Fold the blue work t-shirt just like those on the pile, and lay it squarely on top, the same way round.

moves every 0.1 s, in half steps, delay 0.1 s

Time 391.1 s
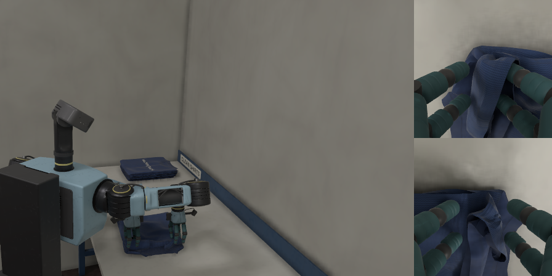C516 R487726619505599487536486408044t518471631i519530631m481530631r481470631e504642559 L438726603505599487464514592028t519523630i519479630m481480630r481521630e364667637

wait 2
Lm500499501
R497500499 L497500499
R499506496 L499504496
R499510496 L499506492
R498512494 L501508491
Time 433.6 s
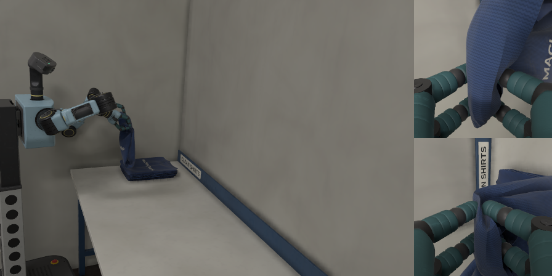C516 R395643782574557536449582475000t518491629i519507628m481509629r481491629e383592694 L380635817577557528446582480003t519508628i519489629m481490629r481507628e293663816

B500499501
B501491509
L497500499 B503477523
B505463538
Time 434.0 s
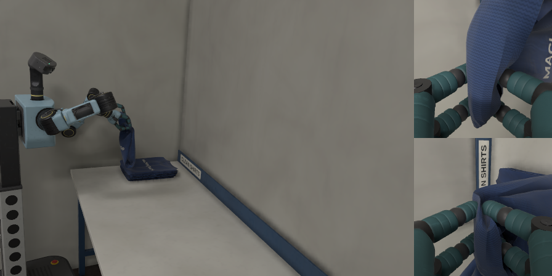C516 R395643783573557537450582474000t518491629i519507628m481509629r481491629e384592694 L379635818577557530447582479003t519508628i519489629m481490629r481507628e293663815

B506455545
R506500489 B506455544
B505464536
B503479522
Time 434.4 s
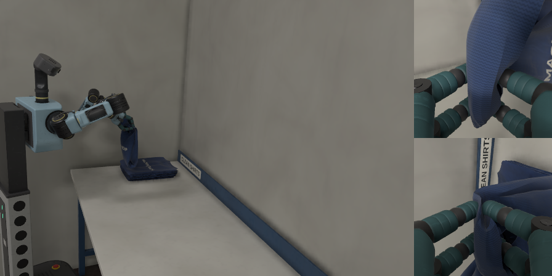C516 R400643782568557546453582468000t518491629i519507628m481509629r481491629e398592695 L380635814572557539449582473003t519508628i519489629m481490629r481507628e293663804

hold
hold
hold
hold
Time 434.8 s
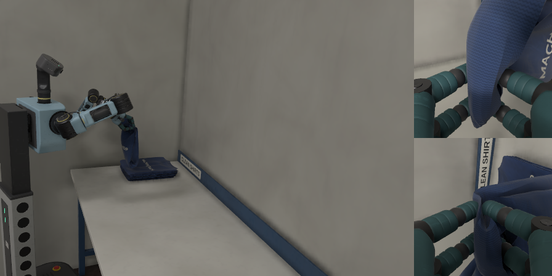C516 R398643785567557548454582466000t518491629i519507628m481509629r481491629e402592696 L378635817571557541451582471003t519508628i519489629m481490629r481507628e293664801

hold
hold
L499498498
hold
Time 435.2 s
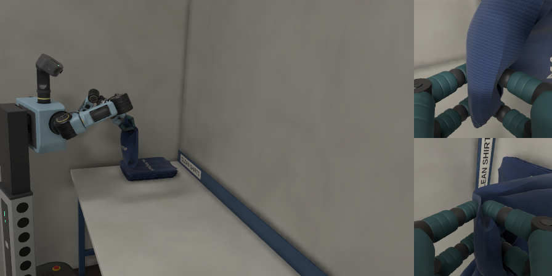C516 R400643784567557548454582467000t518491629i519507628m481509629r481491629e402592696 L380635816571557541450582472003t519508628i519489629m481490629r481507628e293664801

hold
hold
hold
hold
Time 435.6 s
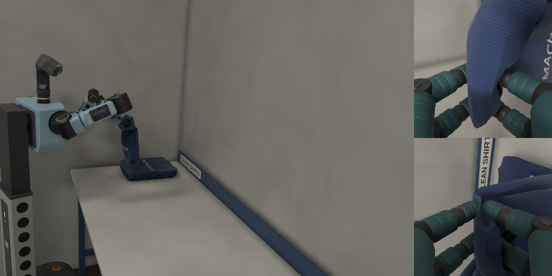C516 R399643784567557548454582467000t518491629i519507628m481509629r481491629e402592696 L379635816571557541450582472003t519508628i519489629m481490629r481507628e293663801

hold
hold
Le517514472
Le534526444
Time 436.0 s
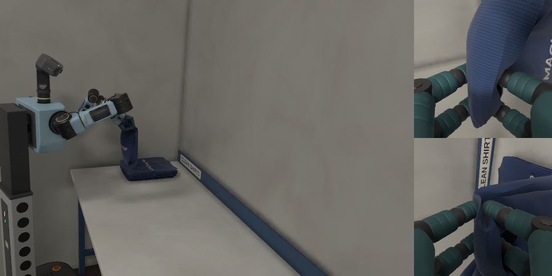C516 R399643784567557548454582467000t518491629i519507628m481509629r481491629e402592696 L379635816571557541450582472003t519508628i519489629m481490629r481507628e293663801

Le547534417
Le551530407
Le551524400
Le541514419
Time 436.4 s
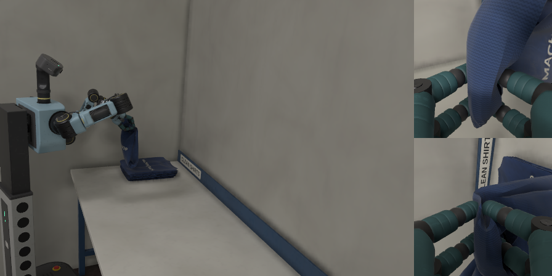C516 R399643784567557548454582467000t518491629i519507628m481509629r481491629e402592696 L379635816572557540450582472003t519508628i519489629m481490629r481507628e299668791

hold
hold
hold
hold
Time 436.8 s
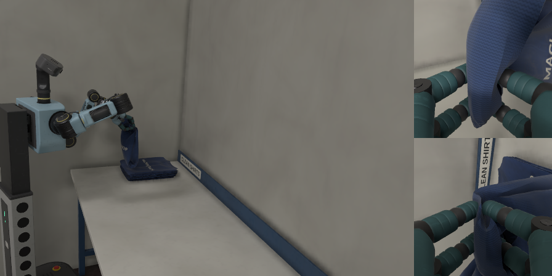C516 R399643784567557548454582467000t518491629i519507628m481509629r481491629e402592696 L379635816571557540450582472003t519508628i519489629m481490629r481507628e304670781

hold
hold
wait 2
R492498501500502500500 L491502506
R486498503500504500500 L486504514502502499500
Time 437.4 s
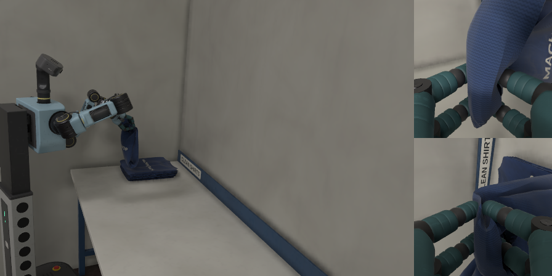C516 R399643784567557548454582467000t518491629i519507628m481509629r481491629e402592696 L379635816571557541450582472003t519508628i519489629m481490629r481507628e304670781

R483498507500506500500 L482508520
R481498507 L479510523503502501500
R481498507500506500500 L480510525
R481498507500506500500 L479510523501502502500
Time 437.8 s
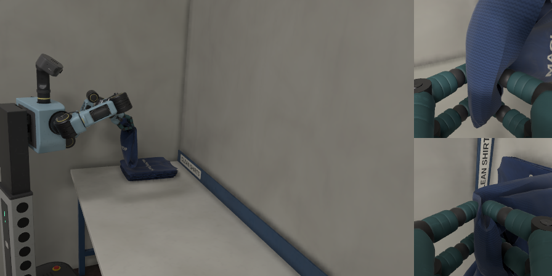C516 R397643785568557546453582468000t518491629i519507628m481509629r481491629e401592698 L377637819571557541450582473003t519508628i519489629m481490629r481507628e302671781

R481498507500506500500 L479510523
R481498507500506500500 L479510523502504499500
R481498507500506500500 L479510523
R481498507502506499500 L479510523503504501500
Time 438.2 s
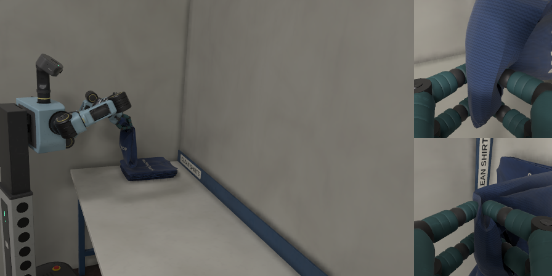C516 R395643787569557543452582469000t518491629i519507628m481509629r481491629e399592702 L374639823572557540449582474003t519508628i519489629m481490629r481507628e300672783

R481496507502506499500 L481508523
R481498507 L481508523
R481498507500506500500 L481510523503502501500
R483498505500506500500 L479510523
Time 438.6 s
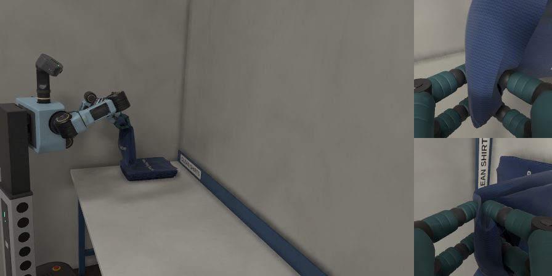C516 R392643788571557542451582471000t518491629i519507628m481509629r481491629e397592706 L371640827572557539448582475003t519508628i519489629m481490629r481507628e297673784

R481498505500506500500 L481510523503504501500
R481498505500506500500 L481510523
R481496507500506500500 L481510523
R483496507501506502500 L481510523503502501500
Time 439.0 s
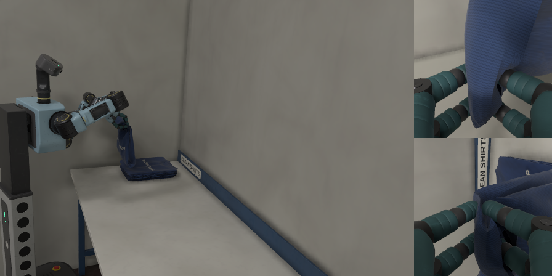C516 R389643790572557539450582473000t518491629i519507628m481509629r481491629e395592709 L368642831572557539447582477003t519508628i519489629m481490629r481507628e294674785

R483498507501506502500 L481510523
R483498507502506499500 L481510523503502501500
R483498505502506499500 L479510523503502501500
R483498505 L481508523
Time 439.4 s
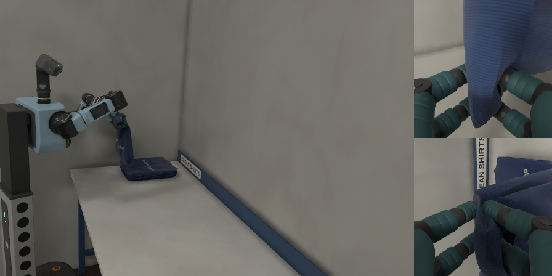C516 R387643791573557537449582474000t518491629i519507628m481509629r481491629e392592712 L365644835573557538447582478003t519508628i519489629m481490629r481507628e292675786

R486498503500504500500 L486506514
L492502507500502500500
hold
hold
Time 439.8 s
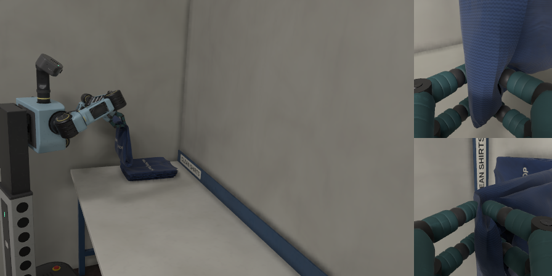C516 R385643792574557535448582475000t518491629i519507628m481509629r481491629e390592715 L363645838573557538446582479003t519508628i519489629m481490629r481507628e290676787

hold
hold
L499498496
hold
hold
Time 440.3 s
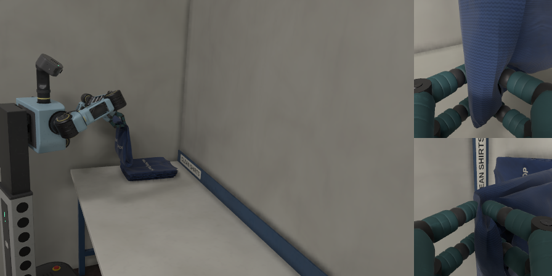C516 R385643792574557535448582475000t518491629i519507628m481509629r481491629e390592715 L363645838573557538446582479003t519508628i519489629m481490629r481507628e290676787

hold
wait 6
R501506497 L499506498
R501514497 L501514497
R501520497 L501520497
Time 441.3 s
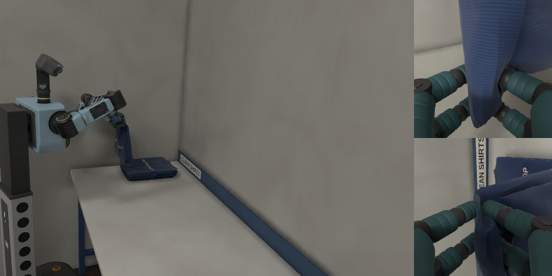C516 R385643792574557535448582475000t518491629i519507628m481509629r481491629e390592715 L363645838573557538446582479003t519508628i519489629m481490629r481507628e290676787

R501522497 L501524497
R501524497 L500524496
R501524497 L500524496
R501524497 L500524496
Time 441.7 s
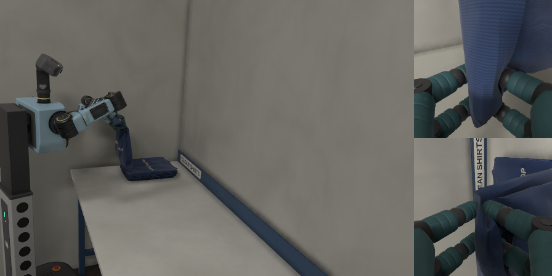C516 R385646792574557535448582476000t518491629i519507628m481509629r481491629e391594715 L363649838573557538446582479003t519508628i519489629m481490629r481507628e288677785

R503522497 L501522497e496508484
R509518501 L507518502
R514514503501500502500 L515514505501500502500
R520512507 L520512507
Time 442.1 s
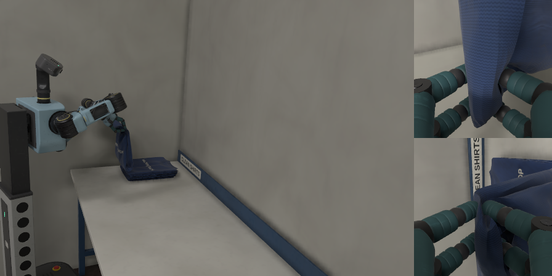C516 R386650792574557535448582475000t518491629i519507628m481509629r481491629e391596716 L364653838573557538446582479003t519508628i519489629m481490629r481507628e287679783

R522512506499500503500 L523510508501500502500
R523510508499500503500 L523510508499500503500
R523508508 L522508506
R523508508 L522508506499500503500
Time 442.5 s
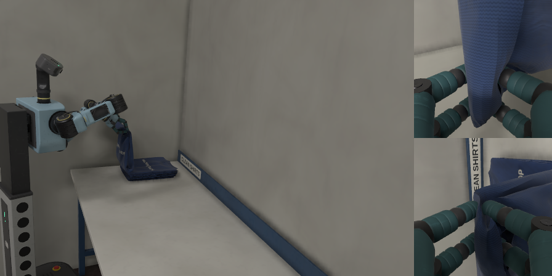C516 R389652794573558535447581475000t518491629i519507628m481509629r481491629e392597716 L367655840572558538445581479003t519508628i519489629m481490629r481507628e288678784

R524508508501500502500 L523508508
R524510508 L523508508
R523510508499500503500 L523510508499500503500
R523514508499500503500 L523512508
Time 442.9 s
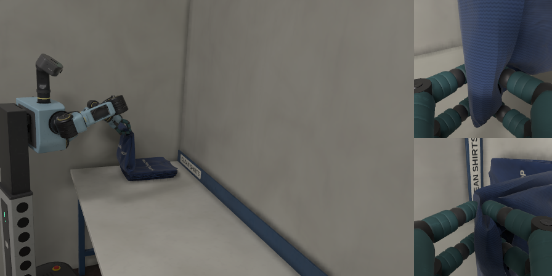C516 R393654796573559534446581475000t518491629i519507628m481509629r481491629e393599715 L371657842571560537444580478003t519508628i519489629m481490629r481507628e290677785

R525516509500500504500e503508501 L523516510499500503500
R526520511500500504500 L525520509499500503500
R528522511 L526520511500500504500
R528522511499500503500 L526522511
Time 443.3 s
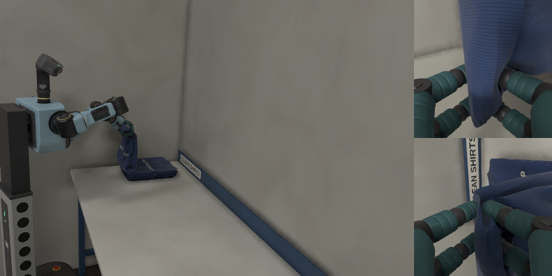C516 R397657798572561534445579474000t518491629i519507628m481509629r481491629e394600715 L375660843570561537443579478003t519508628i519489629m481490629r481507628e292676785

R528522511499500503500 L526522511500500504500
R528522511497500503500 L526522511
R528522511 L525522509499500503500
R526522511500500504500 L525520509499500503500
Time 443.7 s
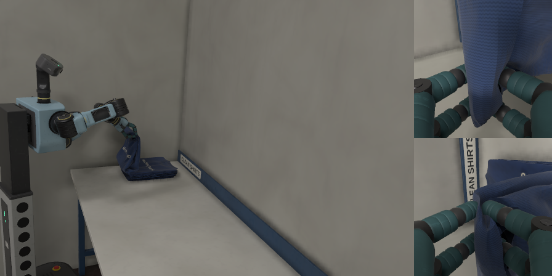C516 R402661800571563533443578474000t518491629i519507628m481509629r481491629e394602716 L380664846569563536441578477003t519508628i519489629m481490629r481507628e294674786

R526522511 L525520509499500503500
R528522511500500504500 L528522511499500503500
R528522511 L528520511499500503500
R528522511499498503500 L526522511499500503500
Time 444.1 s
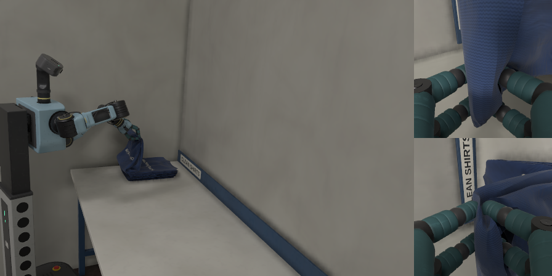C516 R406665802569564532442577473000t518491629i519507628m481509629r481491629e395605716 L384667848568564536440576476003t519508628i519489629m481490629r481507628e296672787

R528522511499498503500 L525520509500500504500
R526522511500500504500 L525520509
R526522511500500504500 L525520509499500503500
R526522511 L523522510499500503500
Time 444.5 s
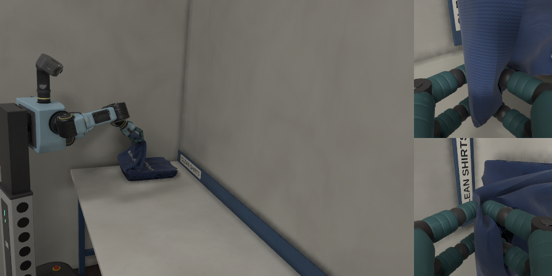C516 R411669804568566532440575472000t518491629i519507628m481509629r481491629e395608717 L389671850566566535438575476003t519508628i519489629m481490629r481507628e298670788

R525520509499500503500 L521520511499500503500
R524522508499500503500 L521522509500500504500
R524520508499500503500 L523520508
R523520508499500503500m500469479 L523520508499500503500
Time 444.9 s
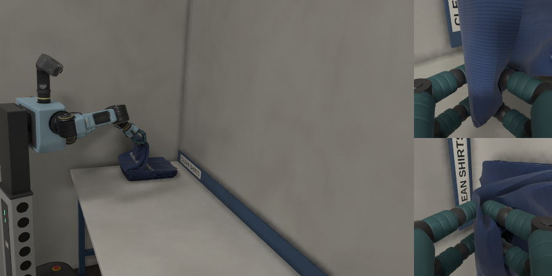C516 R415672806567568531439574472000t518491629i519507628m481509629r481491629e395611718 L393675852565567535437574475003t519508628i519489629m481490629r481507628e301668790

R523522508499500503500 L523520508499500503500
R523520510499500503500 L521520509499500503500
R523522508500500504500 L521520509499500503500
R523522508 L521520509499498503500
